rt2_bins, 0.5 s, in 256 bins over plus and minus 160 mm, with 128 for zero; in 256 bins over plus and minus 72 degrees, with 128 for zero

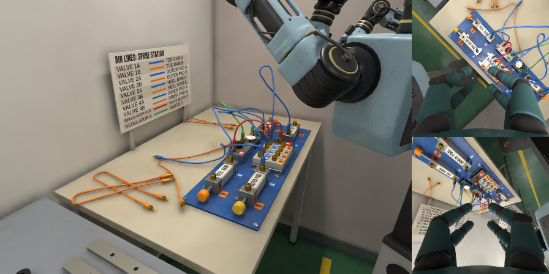R 394 -232 364, 11 64 -76, -98 17 0, 26, tips 18 -21 131, 19 21 131, -19 21 131, -19 -21 131. L 296 59 370, 7 33 -94, 98 -21 0, 26, tips 18 21 131, 19 -21 131, -19 -21 131, -19 21 131. Base. Camera -260 659 495, 82 -41 -40, -46 -89 -2

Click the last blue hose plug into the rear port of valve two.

0 128 128 128 128 128 128 195 128 128 128 128 128 128 128 128 128 128 128 128 172 180 116 134 137 88 196 128 128 128 128 128 128 128 128 128 128 128 128 128 128 128
